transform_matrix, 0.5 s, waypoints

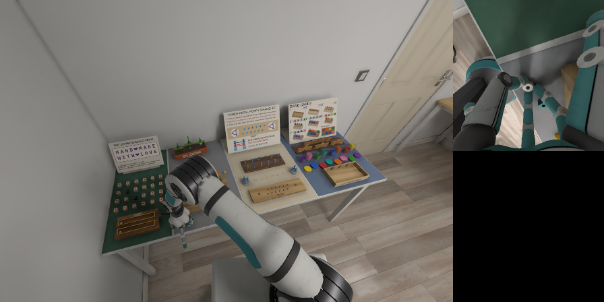R 433 395 16, 0 -1 -100, 50 -86 1, 19, tips 0 -16 147, 112 -37 129, 10 13 147, -12 15 148, -110 -36 132. Base. Camera 22 185 1009, 69 -4 -72, -5 -100 0
matrix: 0.865 0.502 -0.003 0.433 0.502 -0.865 -0.009 0.395 -0.008 0.006 -1.000 0.016; gripper: 0.019; thumb: 0.000 -0.016 0.147; index: 0.112 -0.037 0.129; middle: 0.010 0.013 0.147; ring: -0.012 0.015 0.148; little: -0.110 -0.036 0.132
base: 0.000 0.000 0.000

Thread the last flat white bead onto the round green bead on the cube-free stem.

matrix: 0.865 0.502 -0.003 0.433 0.502 -0.865 -0.001 0.397 -0.004 -0.001 -1.000 0.031; gripper: 0.002; thumb: 0.000 -0.012 0.145; index: 0.103 -0.033 0.138; middle: 0.008 0.010 0.144; ring: -0.008 0.011 0.145; little: -0.105 -0.034 0.136
